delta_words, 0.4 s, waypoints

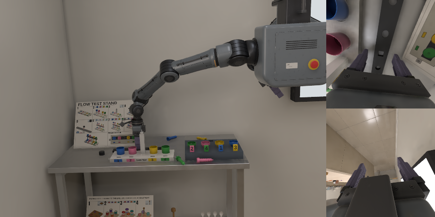R 607 296 1666, 57 81 -10, 16 0 99, 94. L -173 570 1741, 0 100 -1, 4 1 100, 70. Camera 606, -1 20 98, 100 5 0

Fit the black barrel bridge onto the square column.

R right 0 tipaway 0 L down 22 away 1 tipaway 0
